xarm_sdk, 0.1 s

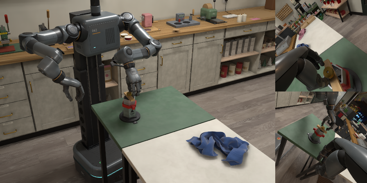R 519 -447 227, 0 0 -100, 25 97 0, 14, tips 17 31 123, 25 62 125, 6 62 124, -14 62 121. L 568 -114 164, 0 1 -100, -98 18 0, 35, tips 16 -21 124, 26 -72 124, 6 -72 124, -13 -40 66. Base. Camera 1707 -999 923, -69 56 -46, 63 77 -1
right.set_servo_cartesian([519.2, -446.5, 226.7, 180.0, 0.2, 165.3])
right.set_gripper_position(124)
right.move_thumb(16.5, 31.2, 123.1)
right.move_index(24.8, 61.8, 124.6)
right.move_middle(5.6, 61.6, 124.4)
right.move_ring(-13.9, 61.7, 120.7)
left.set_servo_cartesian([567.7, -113.6, 163.6, 179.8, 0.7, -100.1])
left.set_gripper_position(307)
left.move_thumb(16.4, -20.9, 123.7)
left.move_index(25.8, -72.2, 124.4)
left.move_middle(5.6, -71.9, 124.3)
left.move_ring(-13.1, -40.4, 66.2)
base.move(0.0, 0.0, 0.0)

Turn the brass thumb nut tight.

right.set_servo_cartesian([519.8, -446.3, 226.5, 180.0, 0.2, 165.3])
right.move_thumb(16.6, 30.6, 123.0)
right.move_index(24.4, 62.1, 124.6)
right.move_middle(5.6, 62.4, 124.4)
right.move_ring(-14.0, 61.9, 120.7)
left.set_servo_cartesian([550.6, -93.2, 164.4, 180.0, 0.7, -100.2])
left.set_gripper_position(301)
left.move_thumb(16.1, -22.2, 123.5)
left.move_index(25.8, -72.3, 124.3)
left.move_middle(5.6, -72.3, 124.3)
left.move_ring(-13.3, -40.0, 66.0)
base.move(-0.1, 0.0, 0.0)
